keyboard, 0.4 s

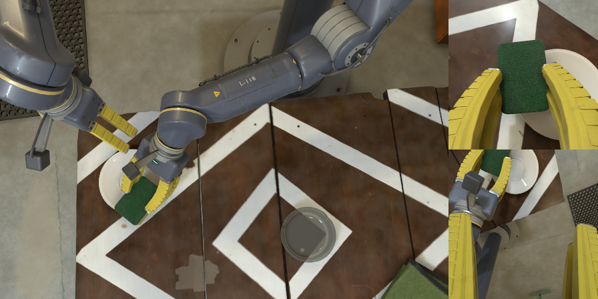R -228 695 206, 0 100 0, -92 0 39, 110. L -179 916 112, -44 72 -54, -78 0 63, 48. Camera 1722, 0 97 23, 100 0 0

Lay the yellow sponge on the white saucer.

L> a21 r1 w36 x2
